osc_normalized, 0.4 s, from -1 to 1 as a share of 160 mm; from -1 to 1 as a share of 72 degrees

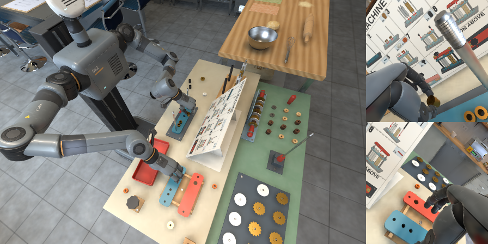R 624 -281 132, -1 -1 -100, 100 0 -1, 70, tips 17 3 124, 28 90 125, 6 90 124, -16 90 121. L 550 58 92, -2 13 -99, -98 -20 0, 6, tips 18 -30 123, 25 -61 125, 6 -45 63, -14 -42 56. Base. Camera 799 -429 857, -28 46 -85, 89 44 -5

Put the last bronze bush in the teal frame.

[0.000, 0.000, 0.000, 0.000, 0.000, 0.000, -0.46, 0.000, 0.000, 0.000, 0.000, 0.000, 0.000, 0.000, 0.000, 0.000, 0.000, 0.000, 0.000, -0.169, 0.053, -0.210, 0.002, 0.006, -0.041, 1.00, 0.000, 0.000, 0.000, 0.000, 0.000, 0.000, 0.000, 0.000, 0.000, 0.000, 0.000, 0.000, 0.000, 0.000, 0.000]
